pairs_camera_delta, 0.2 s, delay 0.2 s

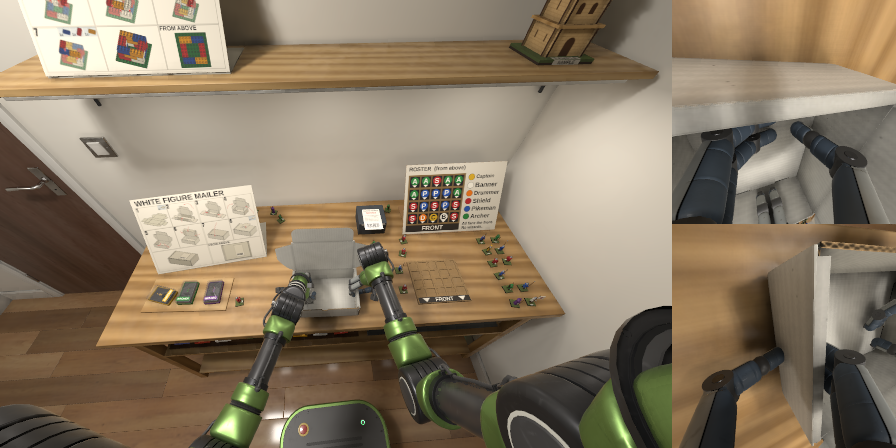R 77 249 930, -42 60 68, -91 -24 -35, 3, tips 0 -7 139, 12 13 145, -12 13 145. L -94 240 934, 19 32 93, -4 -94 33, 14, tips 0 16 146, 12 -16 146, -12 -15 147. Base. Head -5 50. Camera 894, 0 -64 -76

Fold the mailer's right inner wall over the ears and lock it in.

R: position x=-3 y=-1 z=+1 rotation rx=+1.0 ry=+10.2 rz=-9.0 grip=-3 thumb thumb_x=+0 thumb_y=+15 thumb_z=-8 index index_x=+0 index_y=-15 index_z=-8 middle middle_x=+0 middle_y=-16 middle_z=-8 | L: position x=-1 y=+9 z=+6 rotation rx=-0.6 ry=+0.2 rz=-0.5 grip=+16 thumb thumb_x=+0 thumb_y=+0 thumb_z=+1 index index_x=+0 index_y=-31 index_z=+5 middle middle_x=+0 middle_y=-1 middle_z=+0 | base forward=+0 left=+0 turn_left=+0.0
